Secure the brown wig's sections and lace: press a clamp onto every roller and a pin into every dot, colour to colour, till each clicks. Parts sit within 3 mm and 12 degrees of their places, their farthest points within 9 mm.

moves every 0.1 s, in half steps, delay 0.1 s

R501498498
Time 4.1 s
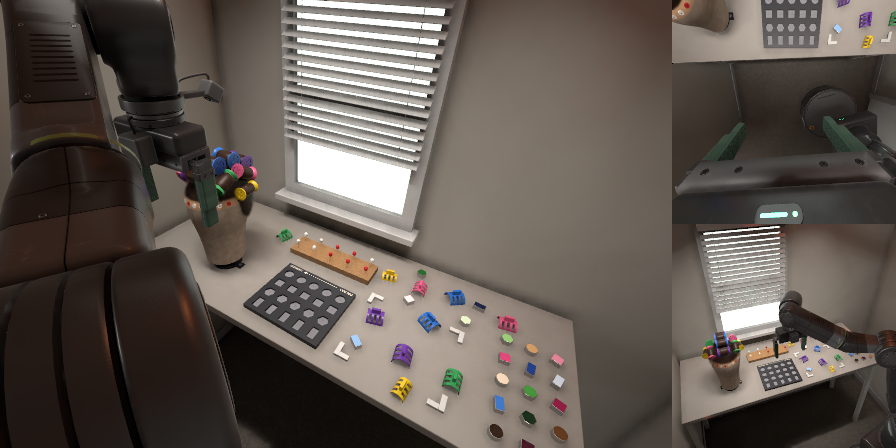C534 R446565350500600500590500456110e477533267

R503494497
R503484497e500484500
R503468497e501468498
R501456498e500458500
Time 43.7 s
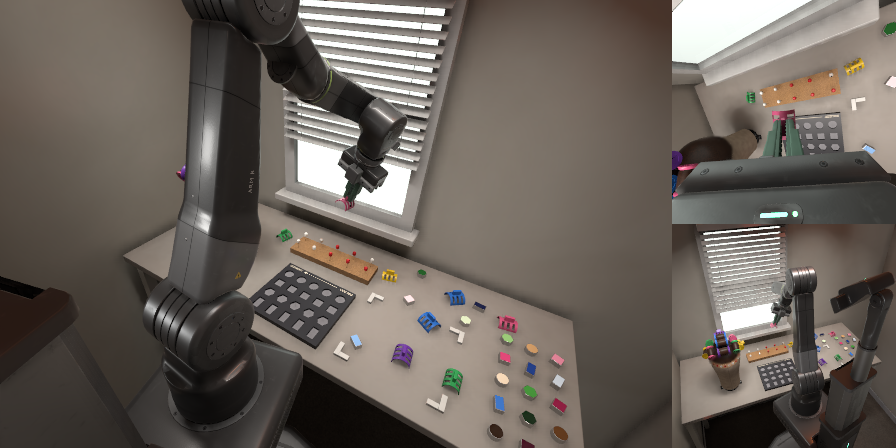C534 R511600434477593530572537441006e471496358

R398446522496500517500
R398448522496500517500
R396452522495500519500
R394458521495498522500
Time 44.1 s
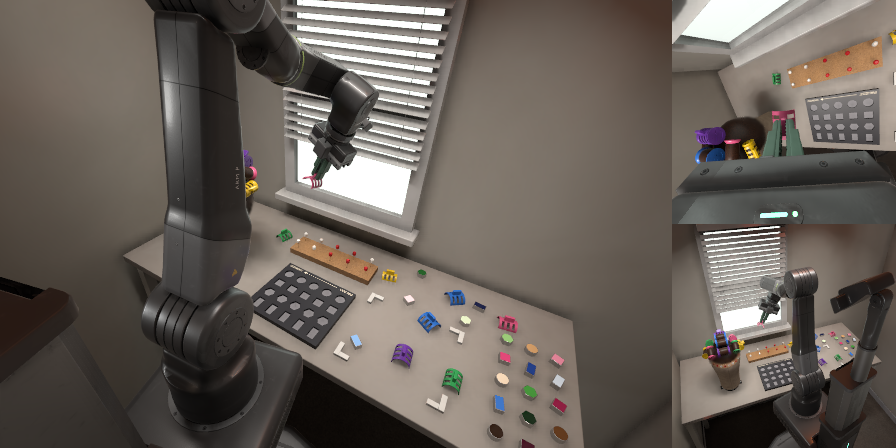C534 R490589439466590528567544440006e464494353

R391466521492496522500
R391476521491496524500
R402492517491496521500
R419508513490496518500
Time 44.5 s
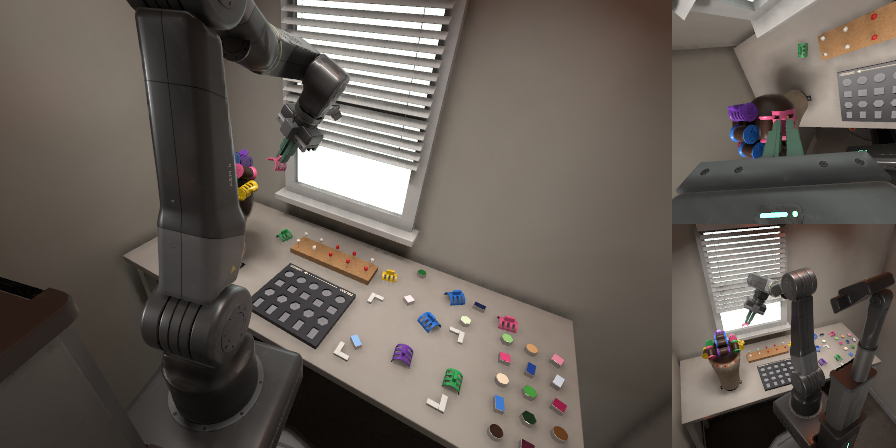C534 R466581444452585522560550438006e460494353

R444518508494496513500
R469518503496498507500
R488510498
hold
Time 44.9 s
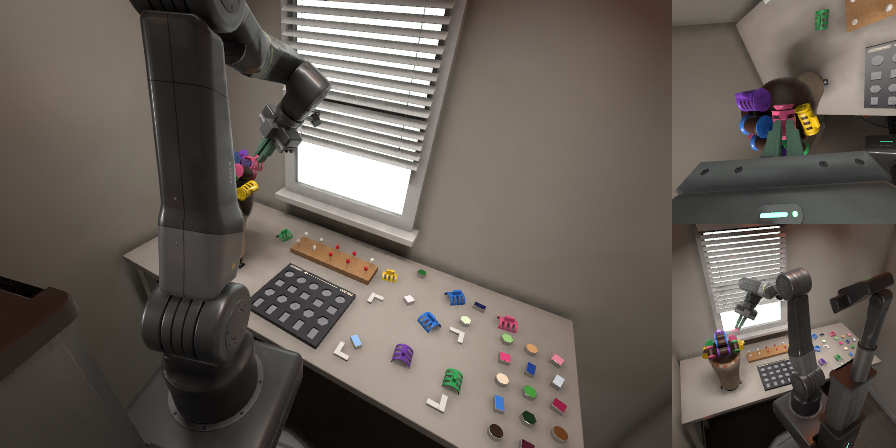C534 R453584446443581516557553437006e459495357

R498500499
hold
R498500499
R491508498499498502500
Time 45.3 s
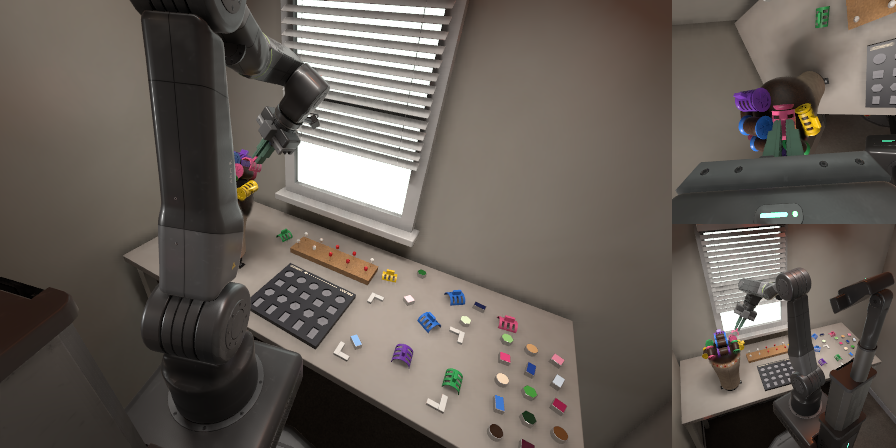C534 R453585446443581516557553437006e459495358

R481518497
R478522498
R481518497
R483518496
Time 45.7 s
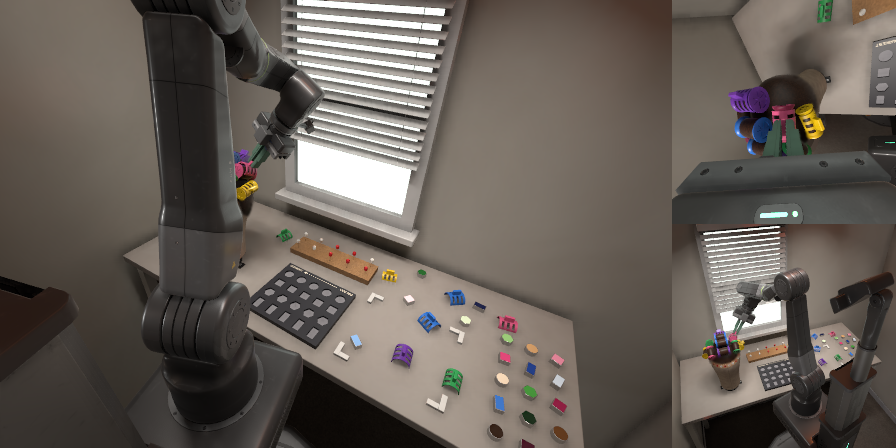C534 R449588446442580515557553437006e458495359

R480518496
R477520496
R473524495497498500500
R470526496
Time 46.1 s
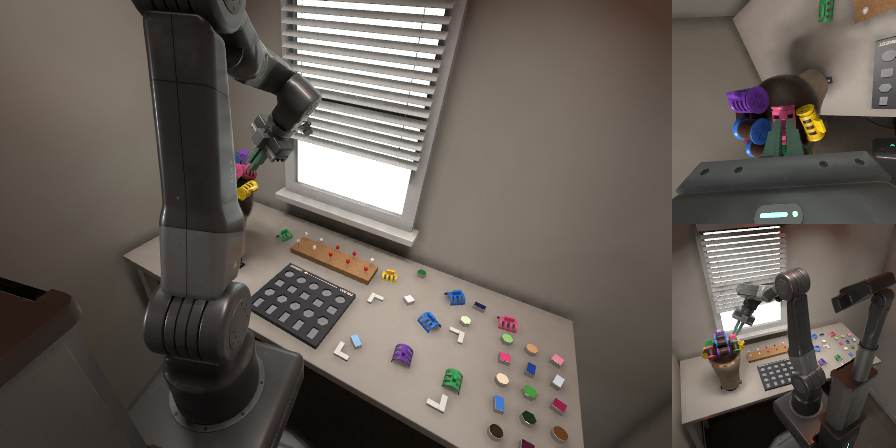C534 R448590446443580516557553437006e458495359

R470528496
hold
R471526497
R484516497
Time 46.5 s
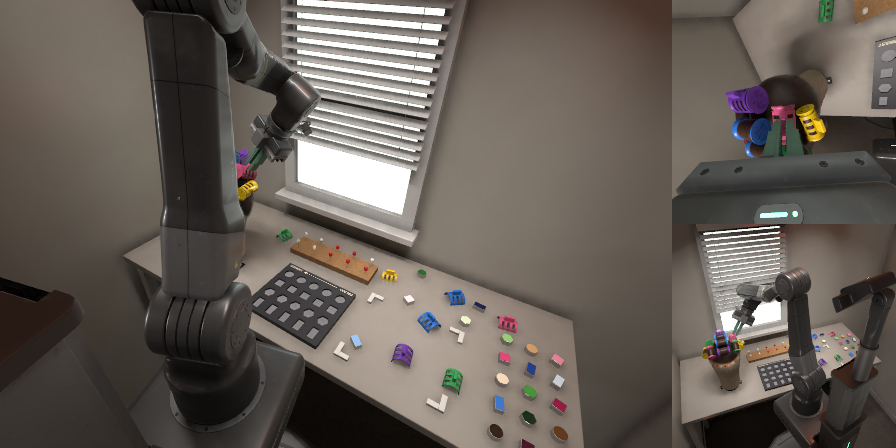C534 R448590446443581517557553437006e458495359

R494506498
R500500500
R503496500
R503494500
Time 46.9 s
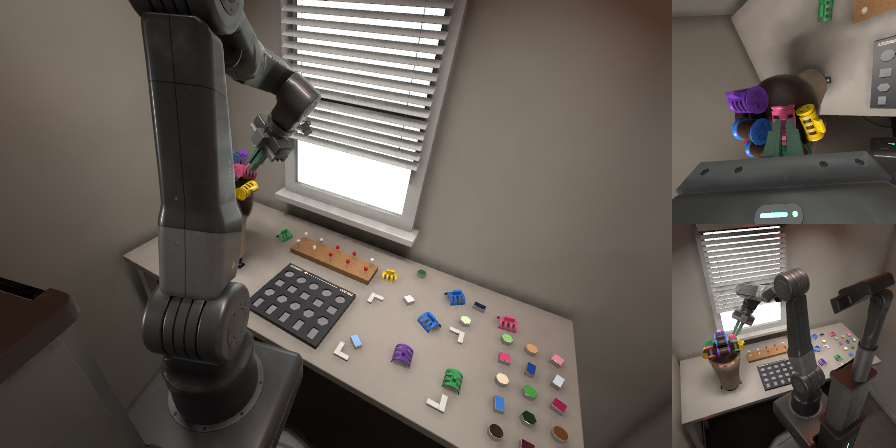C534 R448590446443581515557552437006e458495359

hold
hold
R503494500499498502511
hold
hold
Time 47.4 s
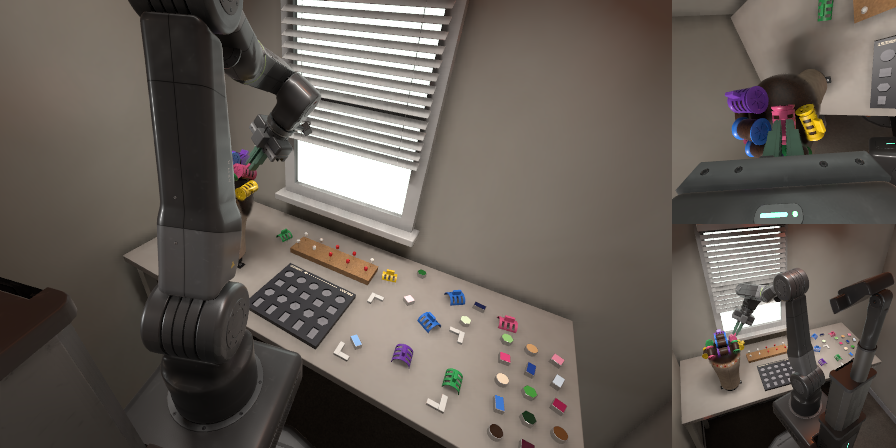C534 R448590446443581515558552437006e458495359

hold
R505492497499500502507
R518478497
R541466495504504495500
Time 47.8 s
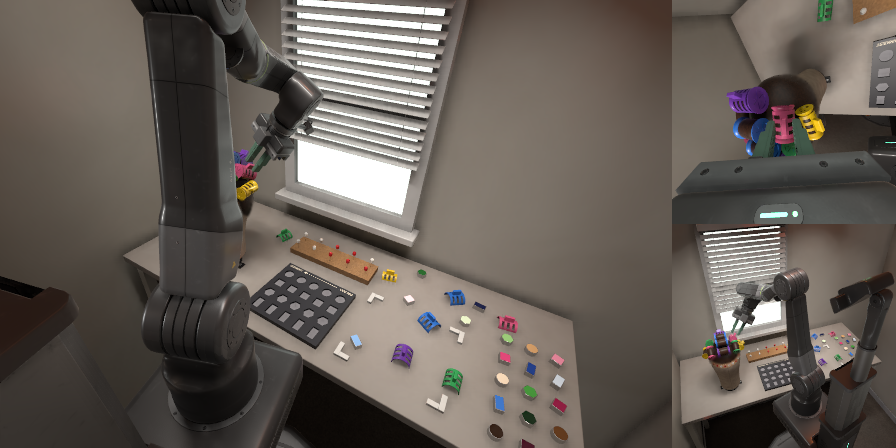C534 R449588446442580514557552437024e458495359

R565460491509510489500
R586466488510516485500
R602484484507520482500
R612504478501522483500
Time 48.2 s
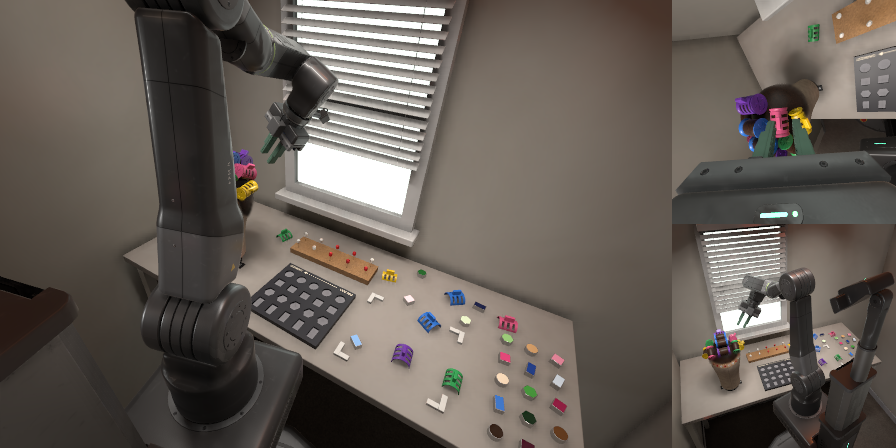C534 R462581445449583522556552435024e459494353

R613514477497524485500
R611522476496524486500
R610528474493522486500
R607534475492522488500
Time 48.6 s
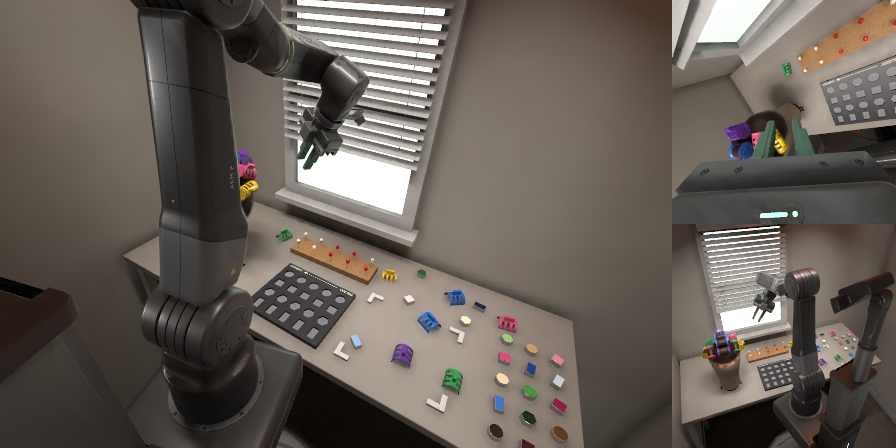C534 R486583440463588529550545426024e462493351

R607538475491522490500
R605540473491520492500
R605542473491520492500
R603544474491518492500
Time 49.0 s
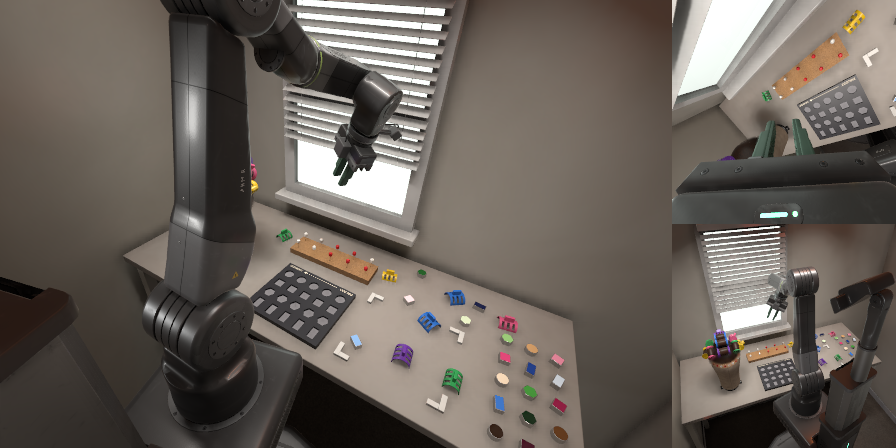C534 R510591434473592528540537416024e469495355

R600544474491518492500
R600548474489518494500
R600550474489516494500
R598550473489514494500
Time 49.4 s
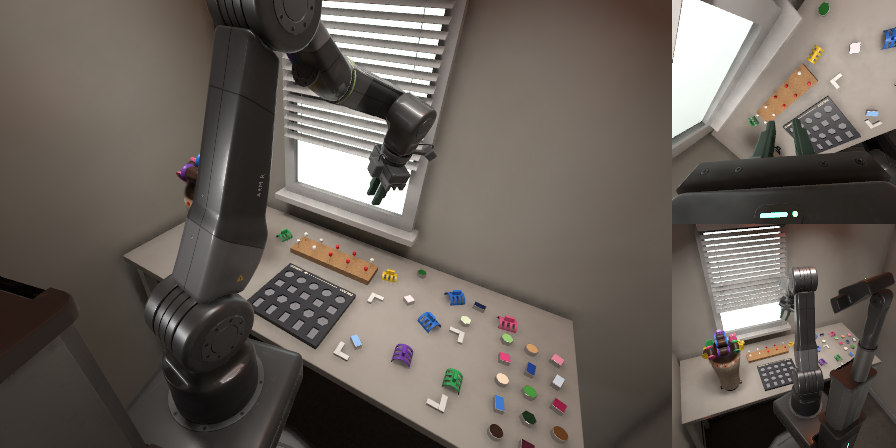C534 R532601428481595525530529409024e480499362

R596550473491514492500
R594554474491512492500
R591556475491512492500
R591558475491510492500
